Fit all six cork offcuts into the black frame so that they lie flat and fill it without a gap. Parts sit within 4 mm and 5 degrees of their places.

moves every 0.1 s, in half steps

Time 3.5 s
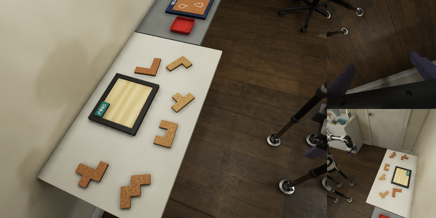C559 R585645311500600498448498415110e669605284

R500500500500500500460
R498500502500504500460
R493502507500508498460
R486504516497518496460
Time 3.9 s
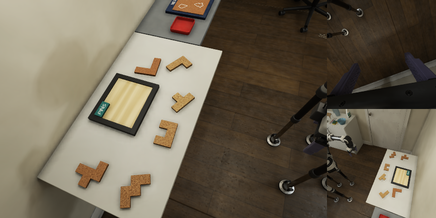C559 R584645312501600497445498417083e668605284

R478504528495528493463
R473506535495534493500
R471506535493536493500e440484492
R471506535493538493500e439482496
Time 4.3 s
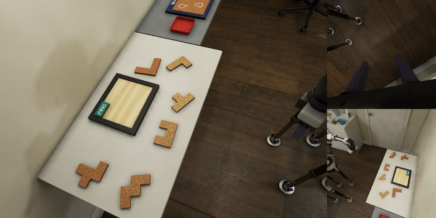C559 R579646319505600492426498433053e657603281

R472506537493538493500e437486496
R472508537493538495500e435490498
R472508537493538495500e432500495
R470508537491538495500e426504496
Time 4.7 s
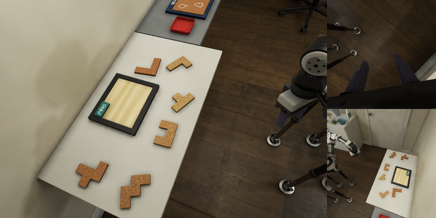C559 R573648327506599485410498456053e643601281

R470508537491538495500
R470508537491538497500
R472508539491538497500
R472508539489538498500
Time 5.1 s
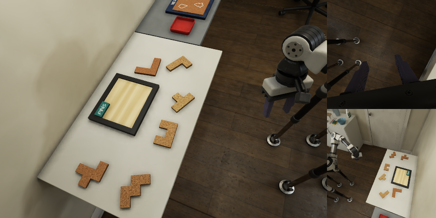C559 R567649335503597477401499483053e629600282

R470508539490538500500
R470508537490538500500e444490517
R470510537492538499500e446492519
R470510539490538502500e442506516
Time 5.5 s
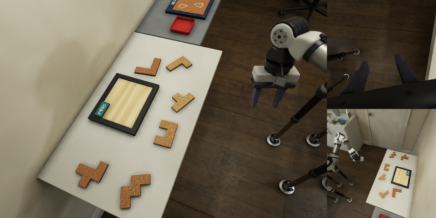C559 R561651343496595470401499511053e616599285

R470510539490538502500e438514516
R470510539490538502500e444508517
R472510541492538503500e453500522
R472510541492536503500
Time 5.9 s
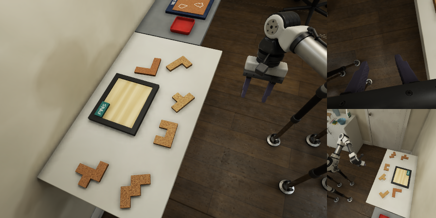C559 R555653351485593466407499538053e604600289

R472510539490536504500
R470510539491538506500
R470510541493538505500
R472512541493538505500
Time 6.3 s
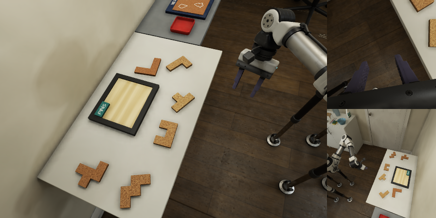C559 R549655360473590466421499561053e596601294

R472512541493538507500e473500519
R472512541493538507500
R472512541493538507500
R472512541495538509500
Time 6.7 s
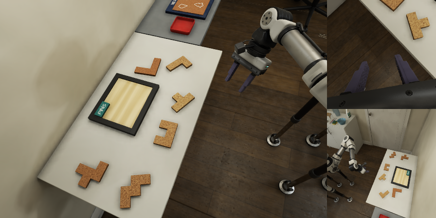C559 R543658369459587471441500581053e590601298

R472512541495538509500
R472512541495538509500
R472512541495538509500
R472514541497538509500e490510504
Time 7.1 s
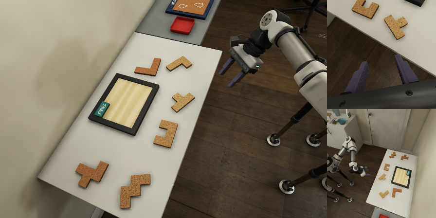C559 R537661377447583481465500594053e585604299

R472514541498538511500
R475512543498538511500
R475514543498538511500
R474514541500538510500
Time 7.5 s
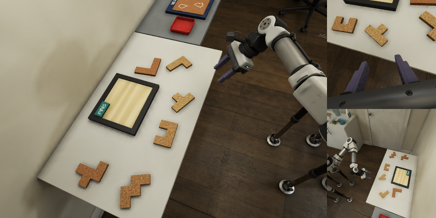C559 R532664386438578495493500600053e583607300

R474514539500538510500
R474514539502538510500
R474516541502538510500
R474516541502538510500
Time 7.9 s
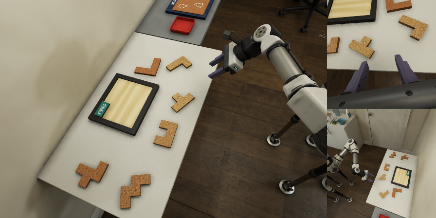C559 R527667395434574514520500598053e582613298

R474516541502538510500
R474516541504538510500
R474516541504538510500
R482512529503528506500
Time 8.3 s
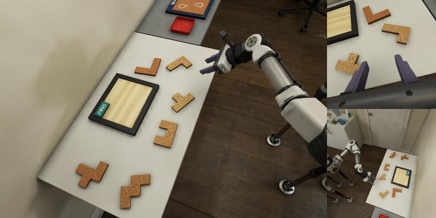C559 R522670403435569533546500589053e582620296

R492504513503514504500
hold
hold
R498502502500502500500
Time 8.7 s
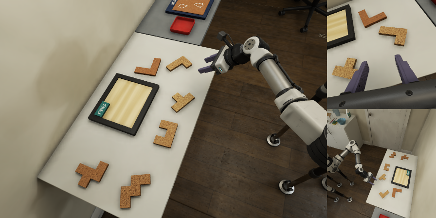C559 R521670404436568536549500587053e582622296

R490508516502514502500
R481514532503530506500
R476518540505538507500
R476518540507538507500e493512505
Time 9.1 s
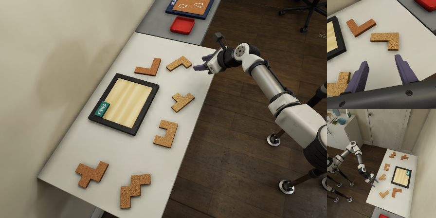C559 R517673411442564551566500575053e581625296

R478516538507536507500
R479514534505532507500
R486512525505524505500
R490506516504516501500
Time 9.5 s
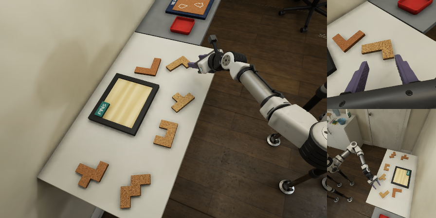C559 R514676417451560564580500560053e579625298

R495502507502508500500
R498500502
hold
hold
R491508520500500500497
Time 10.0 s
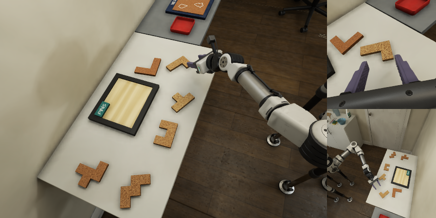C559 R513676417453559565581500559053e579624298

R480520540
R473532555
R471540557502500500500
R476544551
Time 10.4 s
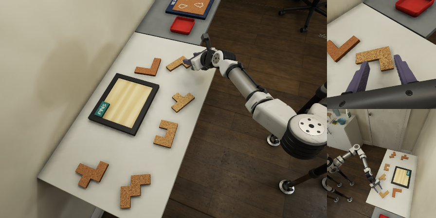C559 R508682427453559566581499558050e570631306

R482548537
R489544522
R494538511
R497528505
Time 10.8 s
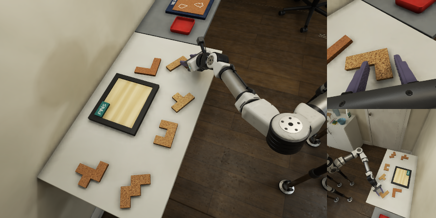C559 R505691433453559566581499558050e566639311

R500518502
R500508500
R500502500
hold
